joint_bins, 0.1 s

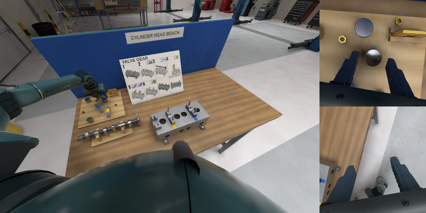R joints 75 80 -39 117 -93 115 62, 376 -418 389, 28 -15 -95, -51 -86 -1, 58. L joints 69 60 -88 66 -104 54 33, 561 497 64, 32 12 -94, 37 -93 1, 46. Torso joints 465. Base. Head 10 49. Camera 106 14 570, 65 12 -75, 18 -98 0

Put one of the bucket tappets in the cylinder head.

128 128 128 128 128 128 128 136 128 128 128 128 128 128 128 107 128 128 128 128 128 128
